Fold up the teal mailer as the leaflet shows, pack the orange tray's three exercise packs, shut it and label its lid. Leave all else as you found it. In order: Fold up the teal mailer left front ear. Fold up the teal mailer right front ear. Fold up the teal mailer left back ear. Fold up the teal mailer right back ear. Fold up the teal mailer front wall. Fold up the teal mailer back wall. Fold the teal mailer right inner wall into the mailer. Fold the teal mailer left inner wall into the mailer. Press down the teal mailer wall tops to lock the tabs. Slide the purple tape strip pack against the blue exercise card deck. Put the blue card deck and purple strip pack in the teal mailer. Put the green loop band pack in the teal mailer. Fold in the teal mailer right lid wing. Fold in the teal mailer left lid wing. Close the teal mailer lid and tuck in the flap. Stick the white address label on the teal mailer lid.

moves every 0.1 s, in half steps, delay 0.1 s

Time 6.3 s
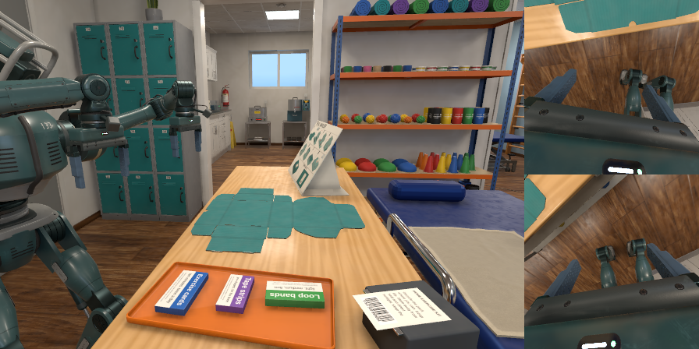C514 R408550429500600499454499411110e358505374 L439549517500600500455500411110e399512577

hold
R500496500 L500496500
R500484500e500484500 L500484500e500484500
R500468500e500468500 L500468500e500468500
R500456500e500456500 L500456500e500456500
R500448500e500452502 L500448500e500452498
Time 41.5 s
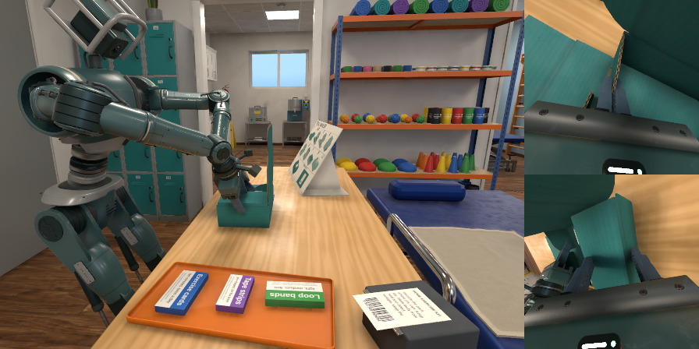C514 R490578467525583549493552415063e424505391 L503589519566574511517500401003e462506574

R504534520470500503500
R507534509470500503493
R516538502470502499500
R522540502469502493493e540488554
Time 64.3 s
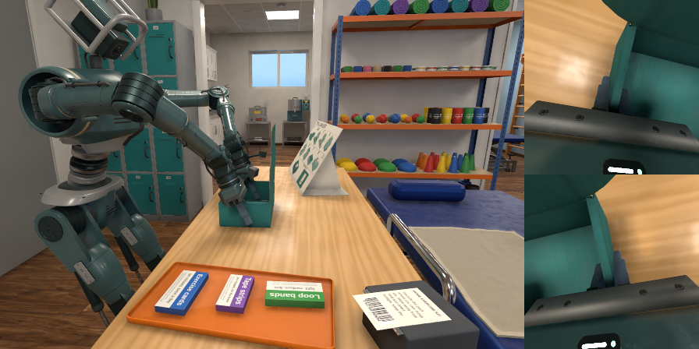C514 R495593463541591496491499400009e441500412 L502592523541591497492500400009e459501584

hold
R509502491491498495510 L504504502507500493507
R515498486481496490517 L509500509517500486517
R518494480468498487500e512506523 L512496515526502483500e505502475
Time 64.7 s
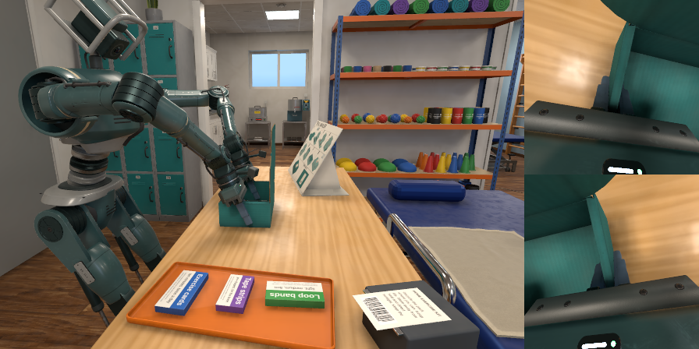C514 R495593463542591495491498400009e441500413 L502592523542591499492502400015e460501583

R512496481467498489500e512516523 L510498515529502485500e507514475
R506510485477500494500e510520517 L505512512521502490500
R505526487 L503526508
R505536487496502498500 L503538506
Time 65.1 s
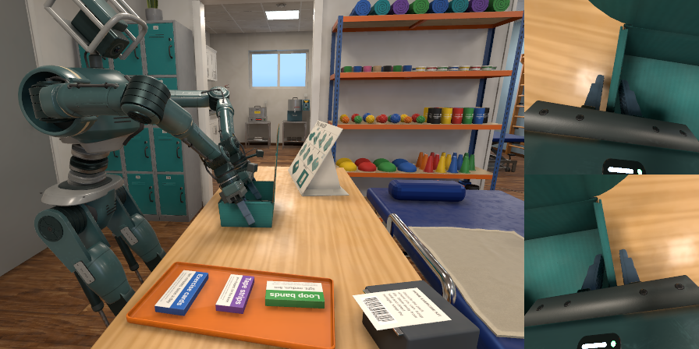C514 R497592461548586480493481402027e443502417 L503591525551585512491519402027e461503578

R503542488 L501544506
R503542488
hold
hold
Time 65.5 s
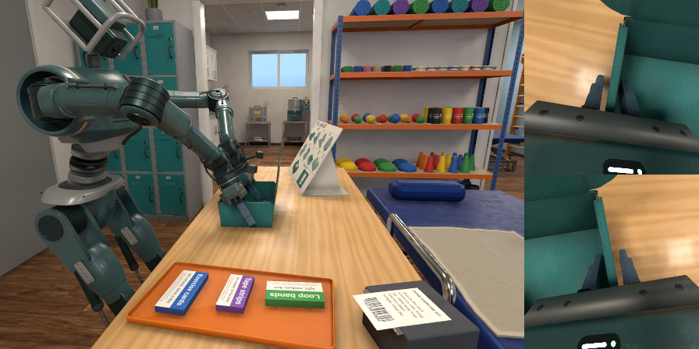C514 R497593461548586480494481402026e444503418 L503592525550586512491519402026e461504578

L503538508
hold
hold
hold
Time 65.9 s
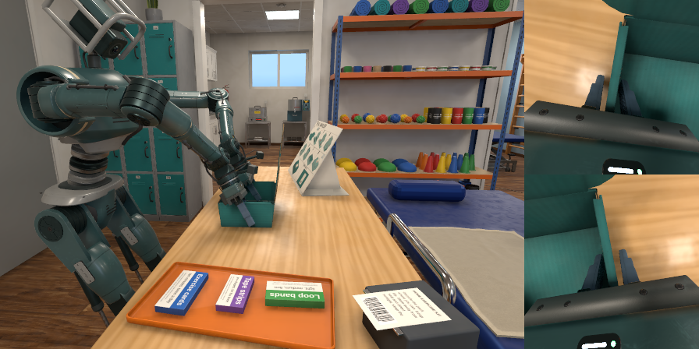C514 R497593461547586480494481402026e444503418 L503592525549586512491519402026e461504578

hold
R505540487494502497500 L505540508505498493500
R505542487492502497500 L505542508507498493500
hold
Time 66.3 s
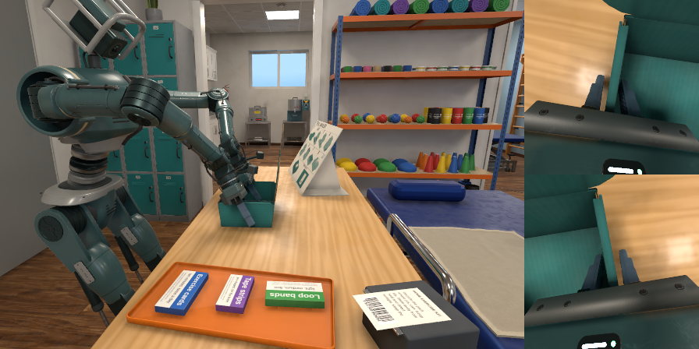C514 R497593461547586480494480402026e444503418 L503592525549586512491519402026e461504578

R505542487
hold
R505538487495504494503 L503538506506498495503
R505522491497504494500 L502522504501498494500
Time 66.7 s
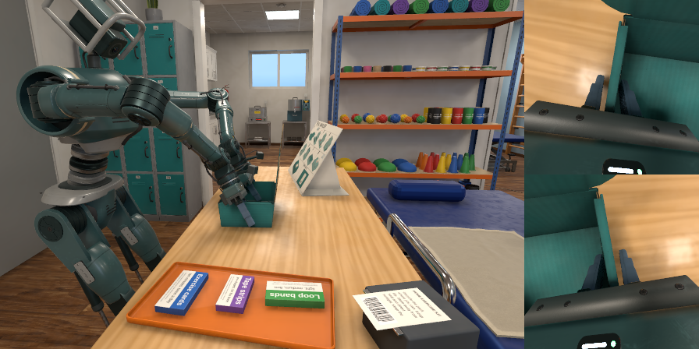C514 R497593461547586479494480402026e444503418 L503592525549586513490520402026e461504578

R506502495504504496515 L502502500495498494518
R504484502513502495500 L501486494486496498500
R503470508521502494500 L499472488478496498500
R501474508518502496500 L497472488482498498500
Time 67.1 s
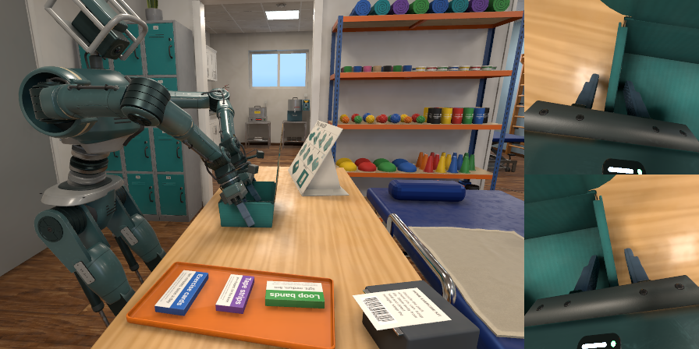C514 R497592462546587483493485401044e443502415 L503591524548587509491515401044e460504580

R500488504 Le497490510
hold
hold
hold
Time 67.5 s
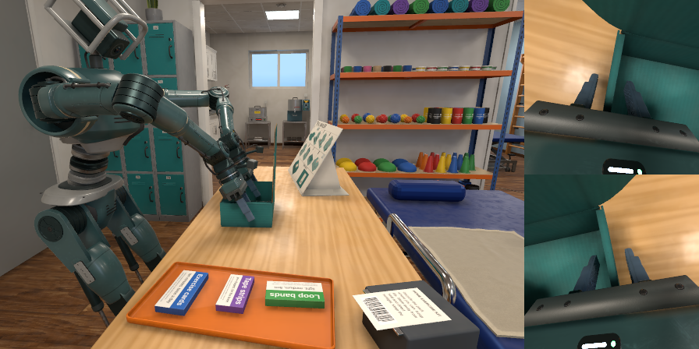C514 R497588463547588490492493401044e441501412 L503588523549587502492507401044e460502584

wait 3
R500502498
hold
L500502502
hold
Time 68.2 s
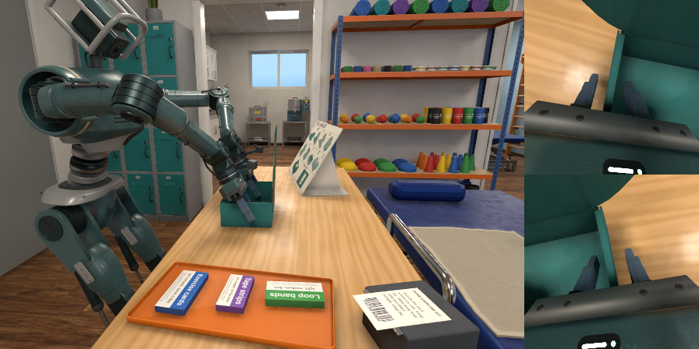C514 R497589463547587490492492401044e441501412 L503588523549587502492507401044e460502584

R500478500 L496482502500500502500
R500436500 L490444501498500504500
R499402494 L485410506497500508500e487442530
R496392482 L477400510497500512500e483436530
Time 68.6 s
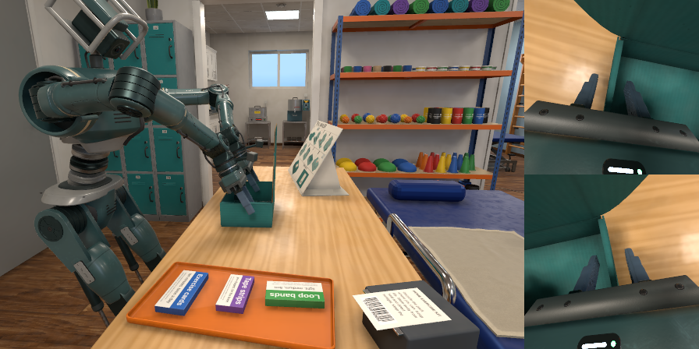C514 R497580462548587490492492401044e440497411 L501580523547588502492506400044e459499586

R491416451 L467414528498500514496e475444545
R485456413 L451444551498498516500
R480490385502512504500 L443470566498498516495
R477508374505534512500 L443488566498500516500
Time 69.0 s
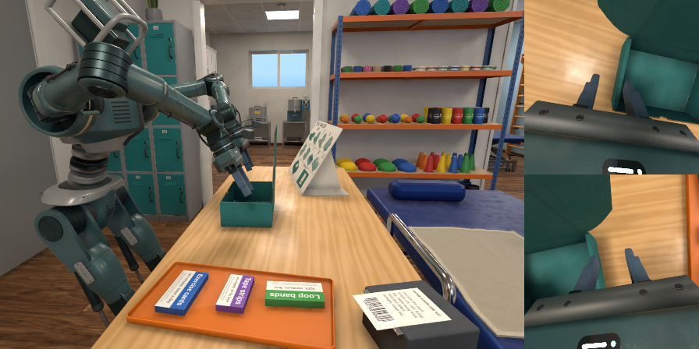C514 R495566449547588489491493401044e431488401 L493564531538593500492503400036e454488596

R478518372508556517507e457506458 L450496560498500516495
R484522373508568519500e473506475 L459500549498498516500
R489524378512576519512e484514484 L473500531499498512500
R492528382514582519500e489520487
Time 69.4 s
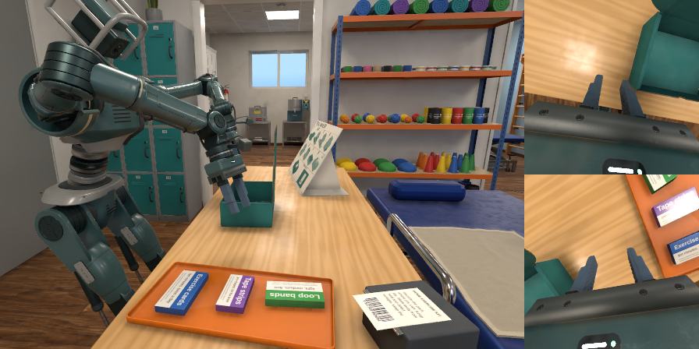C514 R491569423530593479453495412055e421489390 L483563542528596498492500400030e445487609

R494528388518586514507e495520492 L498502502500500502500
R497526398519588510500
R498524406519588508507
R499522414521584506500
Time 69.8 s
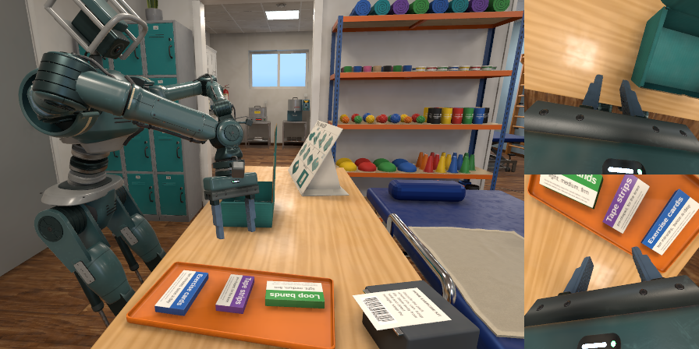C514 R490574400507598480410497456069e420493388 L482563543526597498492500400030e444487611

R500520424520578502507
R501518434520572498500 L500500500
R504514445518560496500
R503512455514542497500
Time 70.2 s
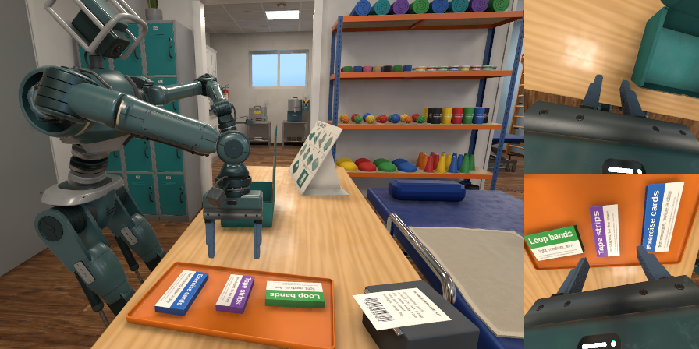C514 R490578385498600494401499510079e420499388 L482563543526597498492500400030e444487611

R503508470508522497500
R501504486504508498500
hold
hold
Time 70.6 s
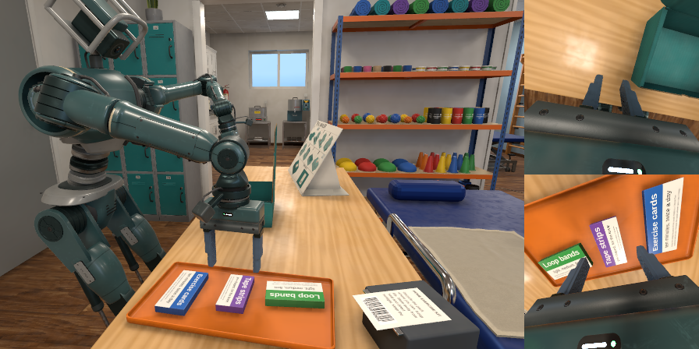C514 R490580380500600500403499525079e419502387 L482563543526597498492500400030e444487611

hold
hold
hold
R502498502
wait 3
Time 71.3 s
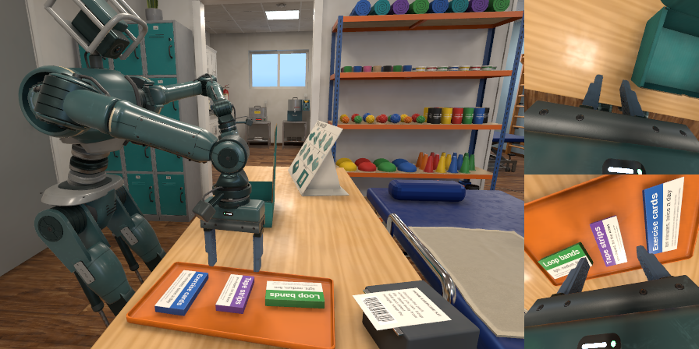C514 R491579380500600500403500524079e420502387 L482563543526597498492500400030e444487611

R500522496500498500497
R499546494500494500500
R500558496500492500497
R502554498500494500500
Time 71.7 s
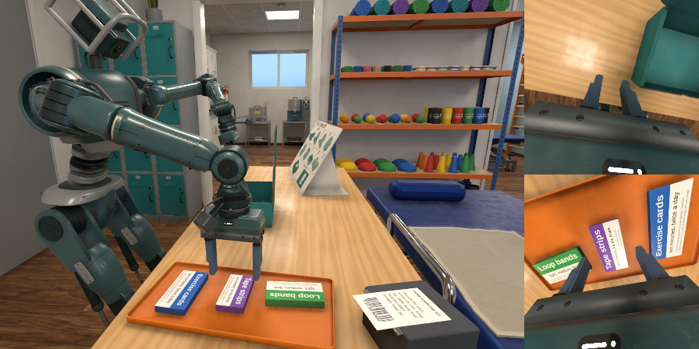C514 R491585379500600500402500522073e420504388 L482563543526597498492500400030e444487611

R502546500500496500497
R500536500
R500520500500500498497
R500506500
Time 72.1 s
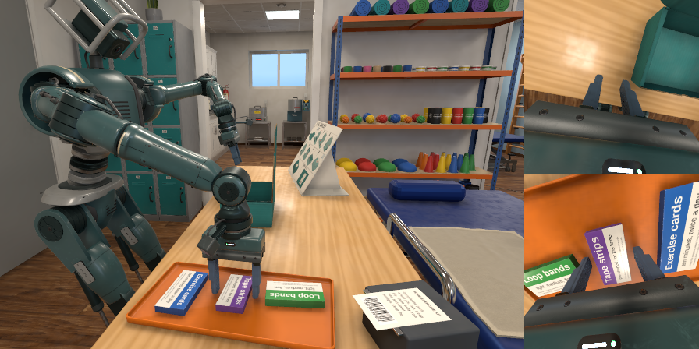C514 R491594379499600500402499519067e423510390 L482563543526597498492500400030e444487611

hold
R500500500500500500497
hold
R500500500500500500497
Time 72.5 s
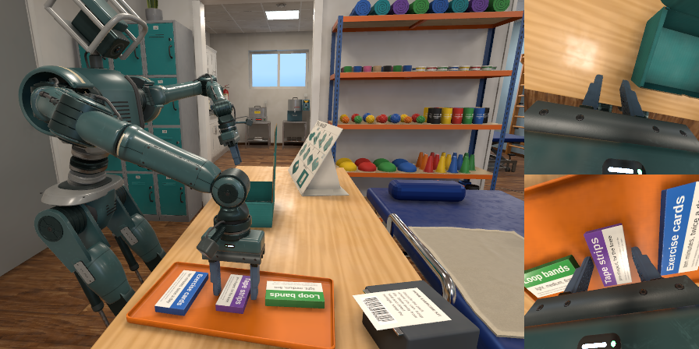C514 R491595379500600500402500520064e422510390 L482563543526597498492500400030e444487611

hold
R500500500500500500497
hold
R500500500500500500497
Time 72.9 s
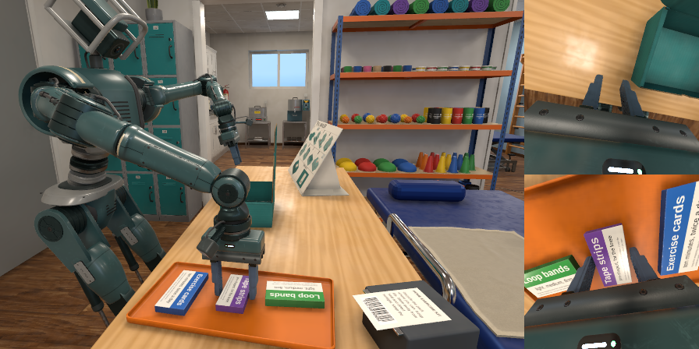C514 R491595379500600500402500520058e422510390 L482563543526597498492500400030e444487611

hold
R500500500500500500497
hold
R500500500500500500497
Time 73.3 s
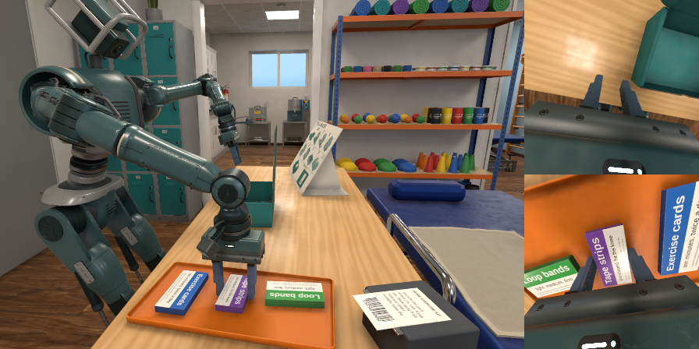C514 R491595379500600500402500520051e422510390 L482563543526597498492500400030e444487611

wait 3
R502464500
R504434500500502500500
R502444500e497466492
hold
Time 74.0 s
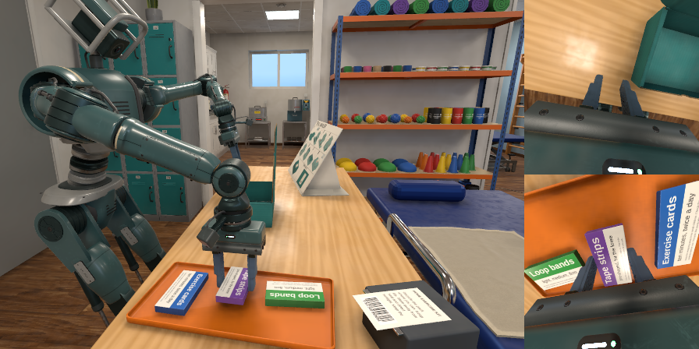C514 R491588379500600500402500520051e421507389 L482563543526597498492500400030e444487611

hold
hold
R474498503
R446496504
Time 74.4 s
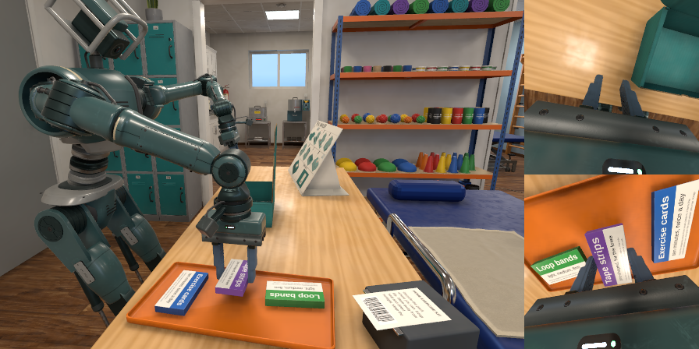C514 R491585379500600500402500521051e421504389 L482563543526597498492500400030e444487611

R430496503500502500500
R428498506
R430498505
R432498505
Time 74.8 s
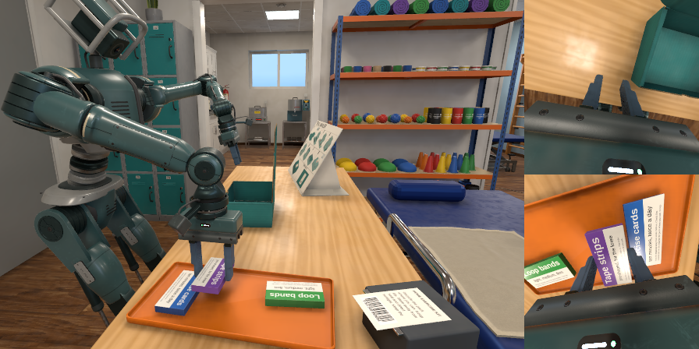C514 R479585380500600500402500521051e409501381 L482563543526597498492500400030e444487611

R440508504
R452518503
R472526501
R490528501500500502519
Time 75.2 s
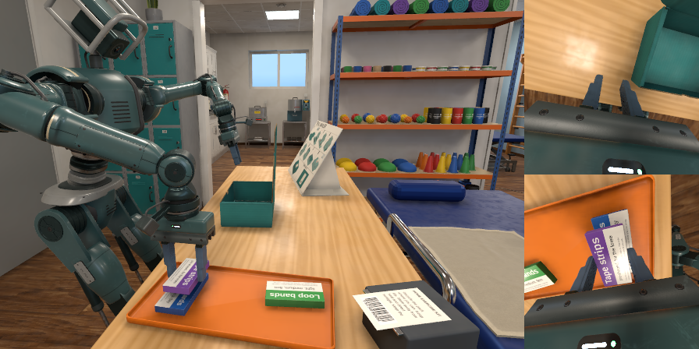C514 R466586381500600500402500521051e397501376 L482563543526597498492500400030e444487611

R500518500
R500506500
hold
R500502500
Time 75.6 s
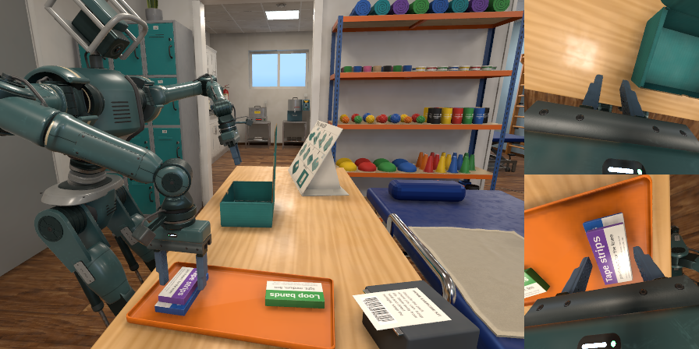C514 R465590381499600500402499521070e397502376 L482563543526597498492500400030e444487611

R500510500
R500518500
R500520500
R502518500
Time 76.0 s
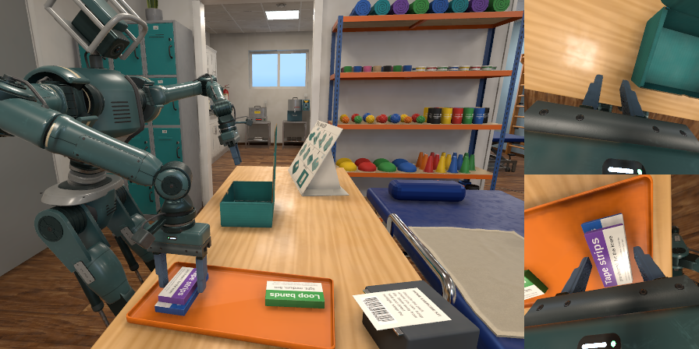C514 R465592381499600500402499521070e398503376 L482563543526597498492500400030e444487611

hold
hold
hold
R500500500500500498497
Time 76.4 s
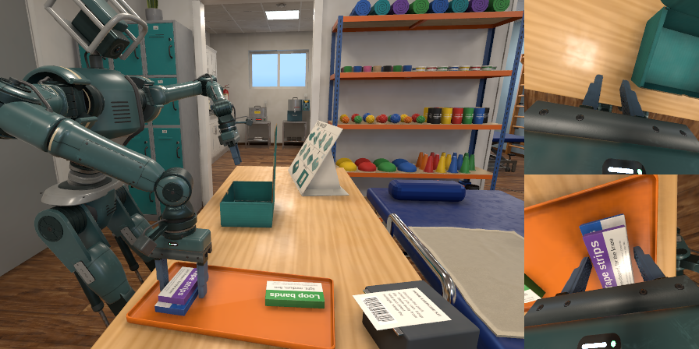C514 R465594381499600500402499521070e399504376 L482563543526597498492500400030e444487611

hold
hold
R500500500500500500497
hold
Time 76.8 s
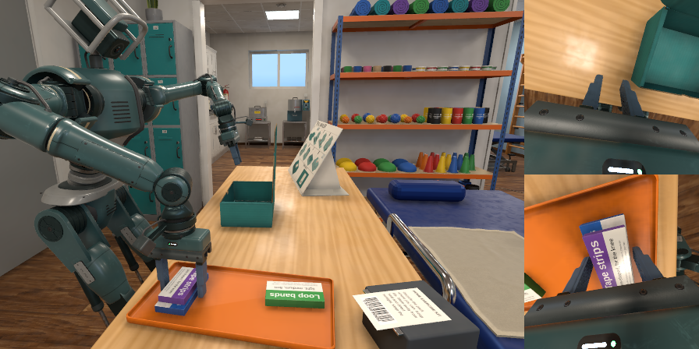C514 R465594381500600500402500521064e399504376 L482563543526597498492500400030e444487611

R500500500500500502497
hold
R500500500500500500497
hold
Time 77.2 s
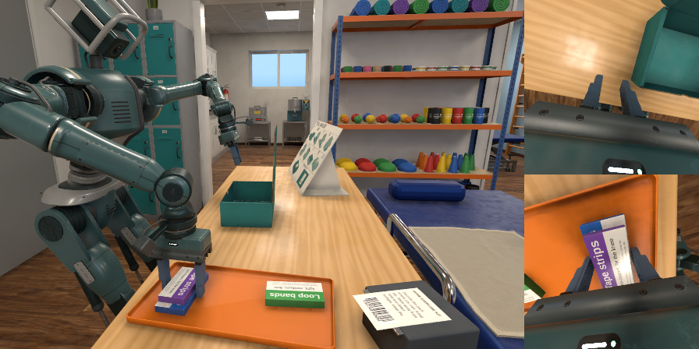C514 R465594381499600500402499521058e399504376 L482563543526597498492500400030e444487611

R500500500500500500497
hold
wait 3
R500456500
R500414502e473472493
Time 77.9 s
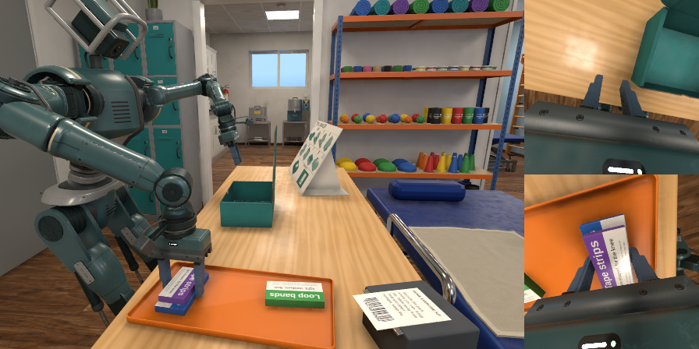C514 R465594381499600500402499521058e399504376 L482563543526597498492500400030e444487611

R503390512500498498500e473464493
R507396529500492500500e481472496
R519424562500482500500e511476505
R528456592500472502500e540482514
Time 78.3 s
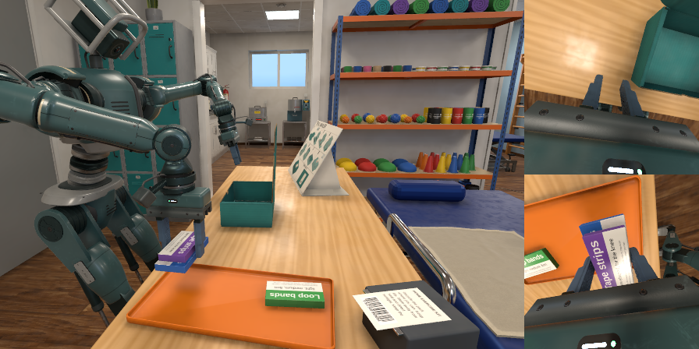C514 R466572385500600500402500517058e394498375 L482563543526597498492500400030e444487611

R534480613500464502500e559484522
R535492621500460500500e565486527
R535498621500458500500e572488535
R537498621500456500500e577490542
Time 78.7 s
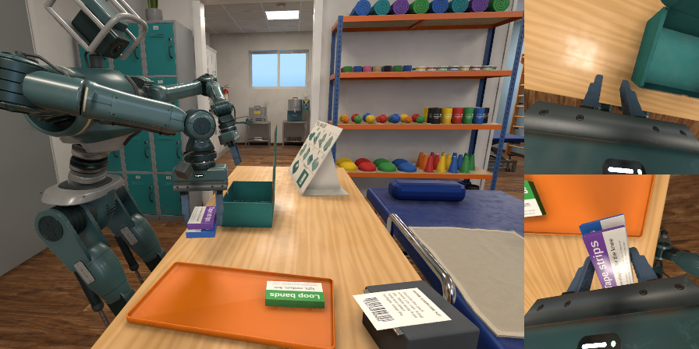C514 R473569409500600499400500491058e404494379 L482563543526597498492500400030e444487611

R537498623502454500500e578488550
R535496621502452500500
R535496619500450500500
R535496619500450500500
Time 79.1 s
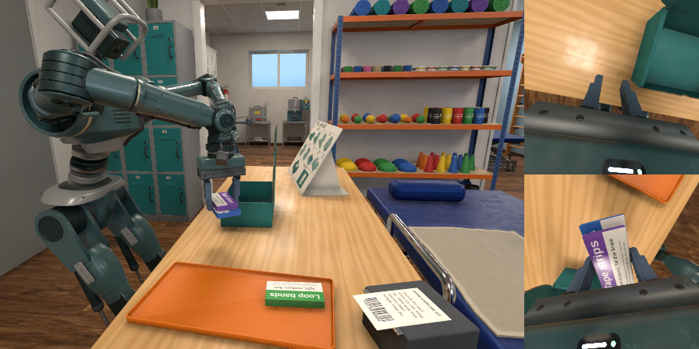C514 R480568434500600500409499458058e421492389 L482563543526597498492500400030e444488611

R534498615500450500500
R532496611502450500500
R530498609502448500500
R528502608502450498500e551502581
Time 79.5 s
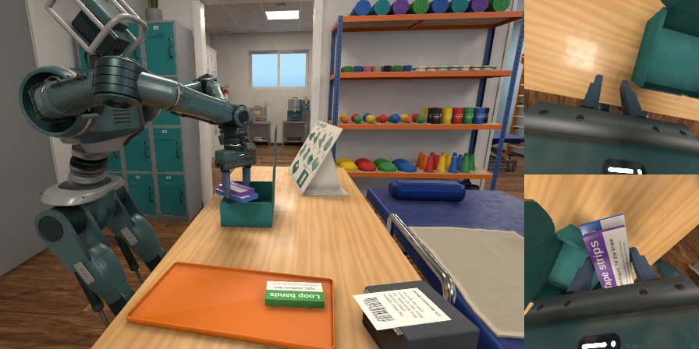C514 R487568458499600500431499428058e435493404 L482563543526597498492500400030e444487611

R523504604500452498500e545502584
R521506598500454498500
R518506591500456500500
R515506585500458500500
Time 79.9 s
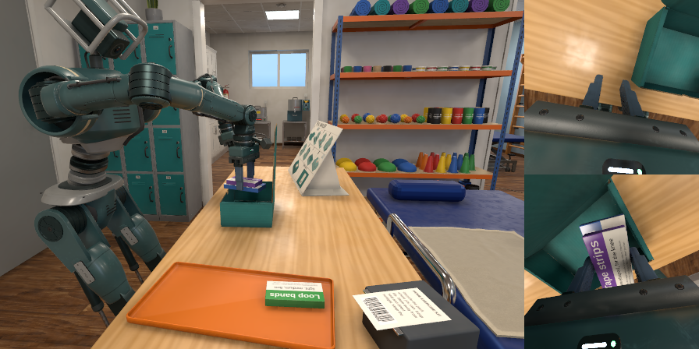C514 R492569479500600500460499409058e445494422 L482563543526597498492500400030e444487611

R512506579500462500500
R514506573502466500500
R513506565502472500500
R510504555500480498500
